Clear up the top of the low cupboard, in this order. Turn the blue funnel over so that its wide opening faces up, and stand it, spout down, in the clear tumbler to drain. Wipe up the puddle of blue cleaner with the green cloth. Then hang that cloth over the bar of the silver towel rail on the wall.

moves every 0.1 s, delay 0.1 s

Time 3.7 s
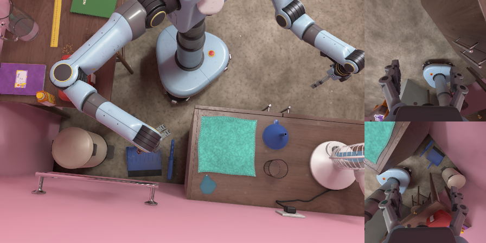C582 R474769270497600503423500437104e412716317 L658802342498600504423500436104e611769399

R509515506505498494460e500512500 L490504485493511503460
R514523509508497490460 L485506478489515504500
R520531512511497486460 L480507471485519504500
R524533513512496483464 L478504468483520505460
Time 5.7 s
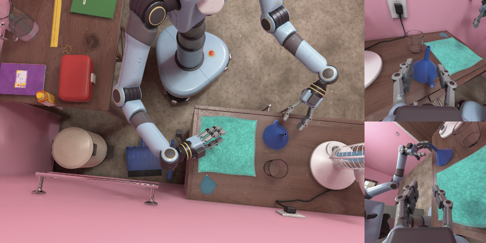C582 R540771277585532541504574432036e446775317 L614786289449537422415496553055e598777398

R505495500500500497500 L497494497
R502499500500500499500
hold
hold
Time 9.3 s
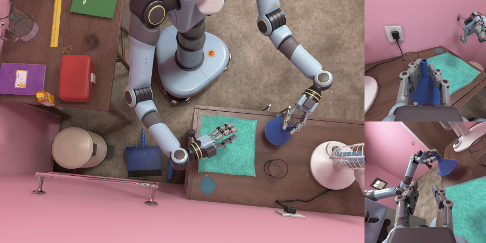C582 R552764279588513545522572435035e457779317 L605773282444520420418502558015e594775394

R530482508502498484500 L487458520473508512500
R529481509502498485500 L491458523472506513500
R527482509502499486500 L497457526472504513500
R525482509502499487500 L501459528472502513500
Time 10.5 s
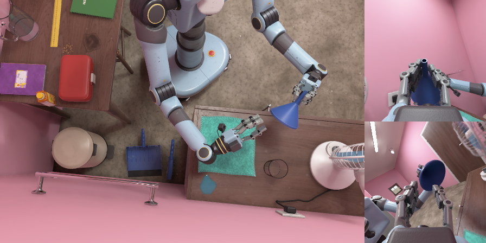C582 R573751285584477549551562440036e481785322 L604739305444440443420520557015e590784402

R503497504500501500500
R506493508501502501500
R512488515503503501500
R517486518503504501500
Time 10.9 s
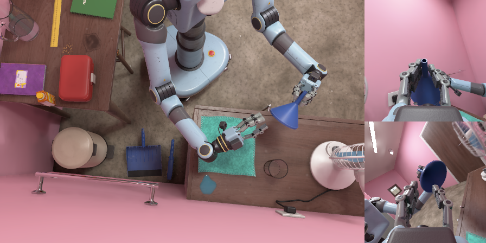C582 R575749287585478547549563440036e481786323 L604739305444440443420520557015e590784402

R522488518502503501500
R522491515
R518493511
R512496507
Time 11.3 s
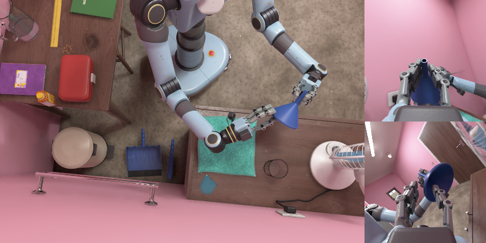C582 R583745294587478544547565440036e487788327 L604739305444440443420520557015e590784402

R506498503
hold
hold
hold
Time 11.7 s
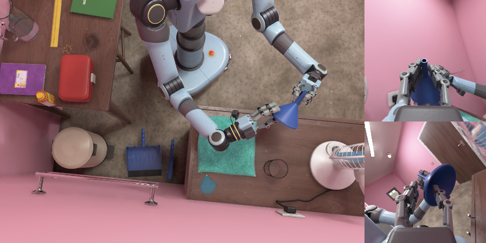C582 R586744295587477544547565440036e490788329 L604739304444440443420520557015e590784402

R499499501500500500464
hold
hold
R500500500
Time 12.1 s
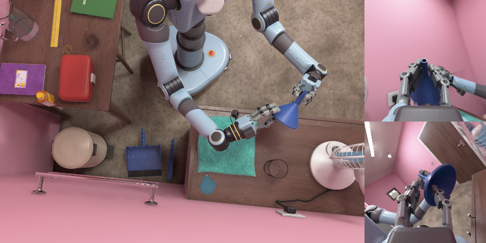C582 R585744295587478544547565440023e490788329 L604739305444440443420520557015e590784402

hold
L499499501499500500500
hold
hold
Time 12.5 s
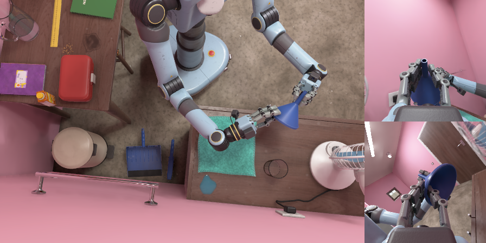C582 R585744295587477544547565441003e490788329 L604739305444440443420521556015e590784402

hold
L500499500
hold
hold
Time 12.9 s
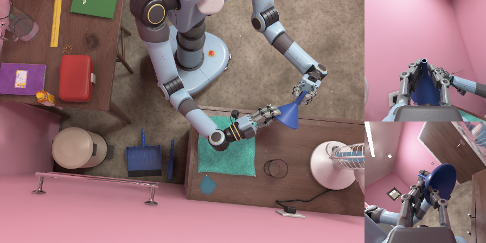C582 R585744295587477544547565441002e490788329 L604739304444440443420521556015e590784402

hold
L499499501500500501532
hold
hold
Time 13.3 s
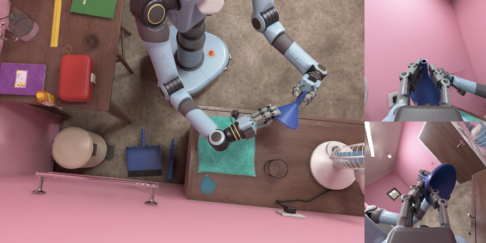C582 R585744295587478544547565440002e490788329 L604739305444440443420521556023e590784402

hold
hold
hold
L502502502
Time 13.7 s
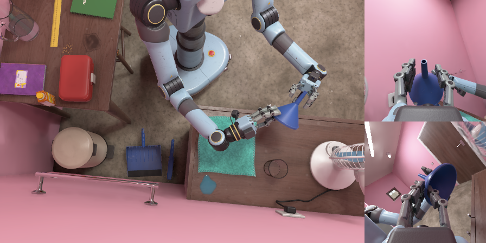C582 R585744295587478544547565440002e490788329 L604739304445439443420520556047e590784402

L505505506
R501500500499501500500 L512513513
R503501499496501500500 L519521521
R506504497490502501500 L523524524
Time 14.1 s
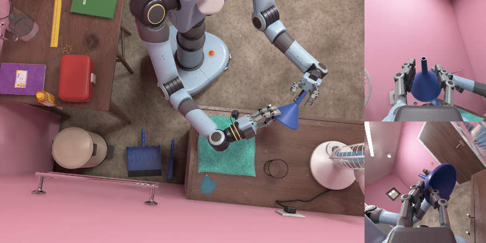C582 R586745294587478543546565439002e490788329 L607743308445439443420520556047e591785404

R510508493482504502500 L520520521
R512511490476505502500 L513513514
R513512487473506502500 L505507507
R513512486472505503500
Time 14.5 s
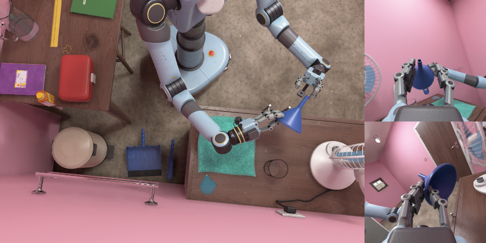C582 R590748291590491542542547422002e493786326 L614750315445440443420520556047e596788411

R512512485471504504500
R511512484471503505500
R510511482471503505500
R508511481471502505500
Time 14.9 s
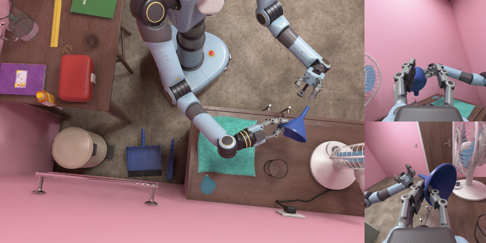C582 R595753285592512537535515408002e498781322 L614750315445439443420520556047e596788411

R507510480471501506500
R505510479471500507500
R504508478471499507500
R501507477471498508500
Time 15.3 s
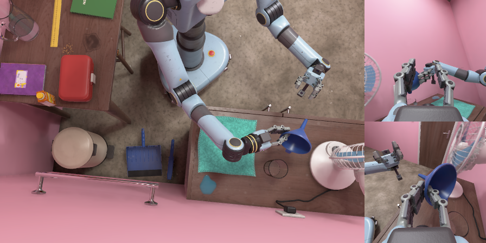C582 R598758276591533527535480408002e502776319 L614750315445439443420520556047e596788411

R500506477472497509500
R498505476472496510500
R497504476473495511500
R495502475473495512500
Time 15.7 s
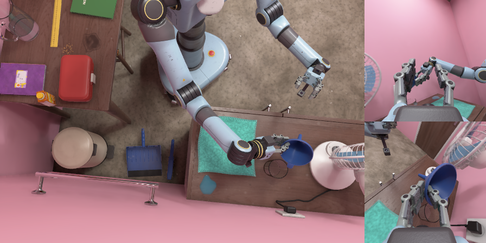C582 R597760266584552514543451424002e507770316 L614750315445439443420520556047e596788411

R493500475474494513500
R490498475474493513500
R488496474475493514500
R486495475477493515500
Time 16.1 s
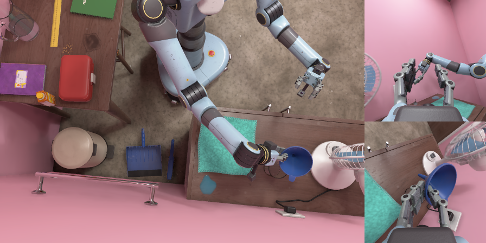C582 R594760256573569499559437450002e511762313 L614750315445439443420520556047e596788411

R486493477478492516500
R488493481482493514500
R491494487488495510500
R494497493493497505500
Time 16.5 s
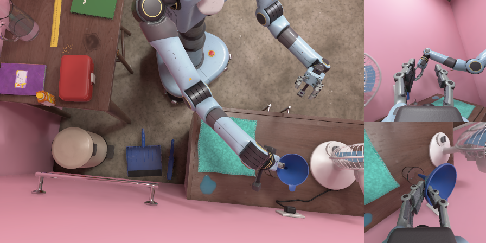C582 R589758247558580485576440473002e515755311 L614750315445439443420520556047e596788411

R497498497497499502500
hold
hold
hold
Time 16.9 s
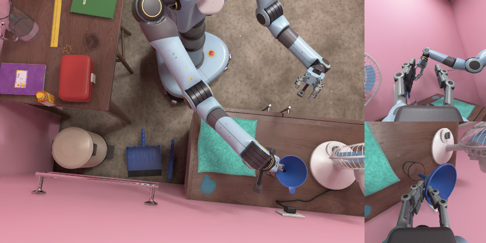C582 R588757245556581483578442477002e516754310 L614750315445439443420520556047e596788411

hold
hold
hold
L500499501
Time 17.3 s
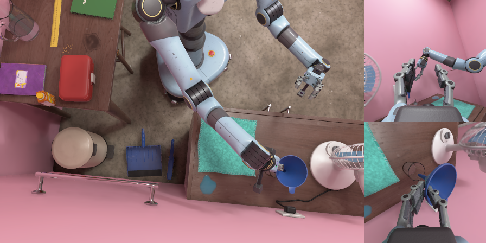C582 R588757245556581483578442477002e516754310 L614750315445439443420520556047e596788411

hold
hold
hold
R501504502
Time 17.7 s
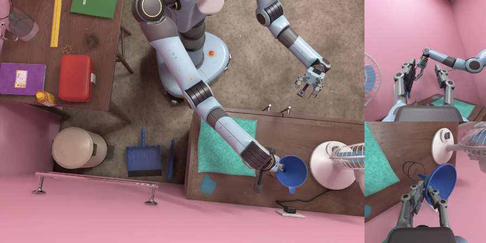C582 R588757245556581483578442477002e516754310 L614750315445439443420520556047e597788411

R502511504
R504524507
R505533507
R504540506
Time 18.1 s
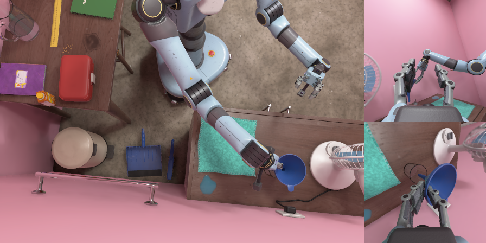C582 R589764247556581483578442477002e516757312 L614750315445439443420520556047e597788411

R502539504
R500534502499501500500
R499527501
R499517501
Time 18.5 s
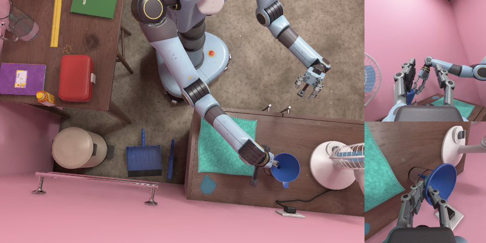C582 R590779248556581482578442477002e514765316 L614750315445439443420520556047e597788411

R499509501
R499503500
hold
hold
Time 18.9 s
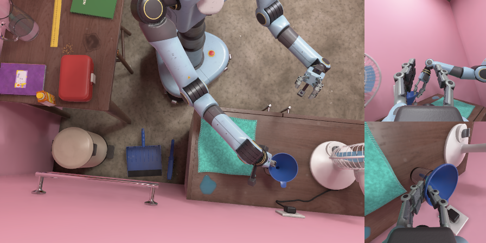C582 R590782248556581482577441477002e513767318 L614750315445439443420520556047e597788411

R500500500500500500500
hold
hold
hold
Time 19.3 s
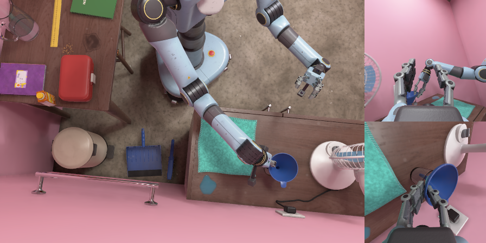C582 R590782248556581482577441477002e513768318 L614750315445439443420520556047e597788411

hold
hold
hold
hold
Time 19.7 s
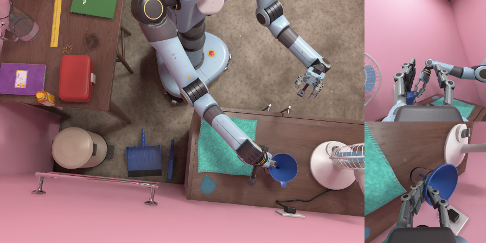C582 R590782248556581482577441477002e513767318 L614750315445439443420520556047e597788411

R500500500500500500540
R500500500500500500540
R500499500500500500540
R500499500500500500540
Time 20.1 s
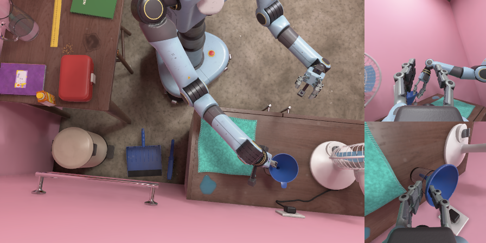C582 R590782248556581482577441477021e513767318 L614750315445439443420520556047e597788411

R499499501500500500536
hold
hold
R500499500
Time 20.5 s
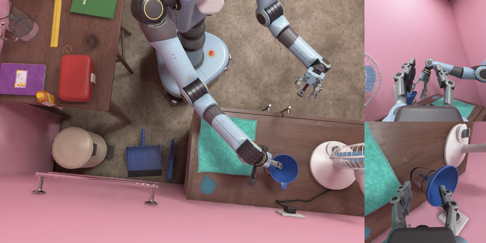C582 R590782248556581482577441477064e513768318 L614750315445439443420520556047e597788411

hold
R499498501
R497496502
R492489503
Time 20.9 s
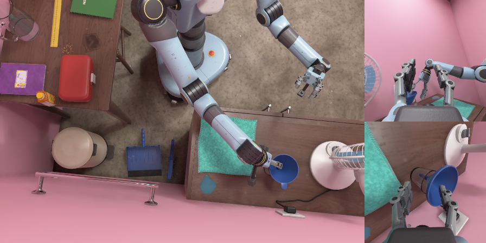C582 R590782248556581482577441477064e513768318 L614750315445439443420520556047e597788411

R487481504
R480478504500499502500
R475481503500498505500
R467491498501496510500
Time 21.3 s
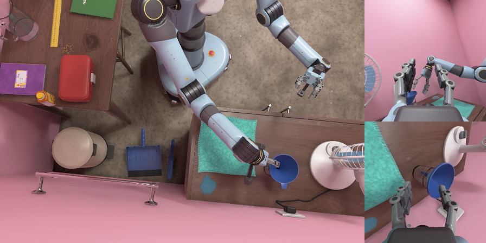C582 R584775250555582482578442477064e511768317 L614750315445439443420520556047e597788411

R460504494501494516500
R455516491502492520500
R455524491504491522500
R460532492505492522500
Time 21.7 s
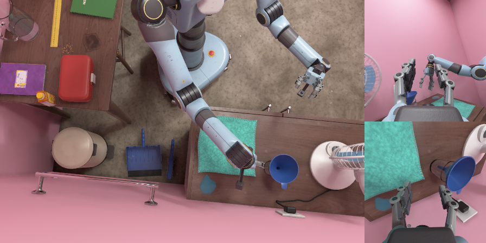C582 R568778247537592487591461483064e507766313 L614750315445439443420520556047e597788411

R467540496505494521500
R475544499505495519500
R480544502505495517500
R485536503504496513500
